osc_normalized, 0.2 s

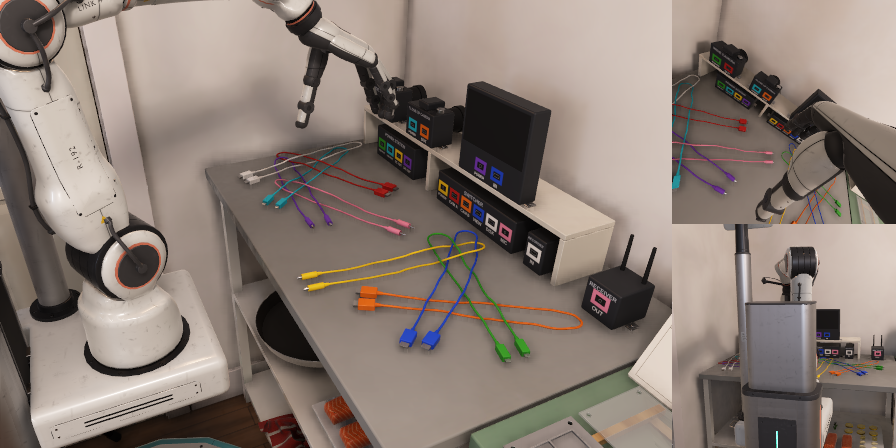R 515 158 1123, 0 0 -100, 100 0 0, 136, tips 21 -15 175, 30 148 177, 6 149 178, -18 150 173, -40 147 146. Base. Camera 53 -817 1504, 36 78 -51, 91 -42 -1

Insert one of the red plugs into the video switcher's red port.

[0.000, -0.012, 0.002, 0.000, 0.000, 0.000, -1.00, 0.000, 0.000, 0.000, 0.000, 0.000, 0.000, 0.000, 0.000, 0.000, 0.000, 0.000, 0.000, 0.000, 0.000, 0.000, -0.001, 0.128, 0.000]
